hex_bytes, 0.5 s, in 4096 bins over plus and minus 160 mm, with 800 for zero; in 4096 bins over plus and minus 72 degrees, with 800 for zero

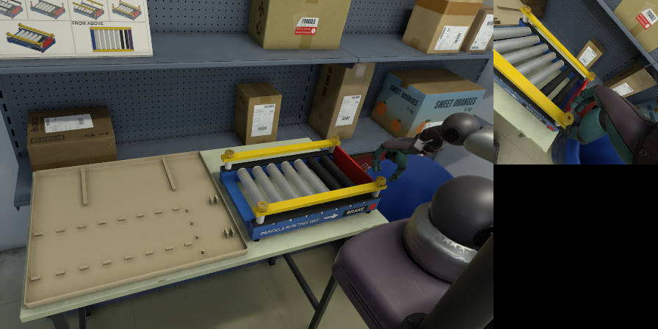R 464 557 782, 1 100 1, -54 0 84, 36, tips 15 21 125, 23 72 125, 6 72 125, -10 40 66, -21 39 60. Base. Camera 710, 8 59 80, 99 -13 0

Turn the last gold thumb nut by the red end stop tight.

8007FA8C0803804885BAB80084A8008007BF8008007BB800800800800800800800800800800
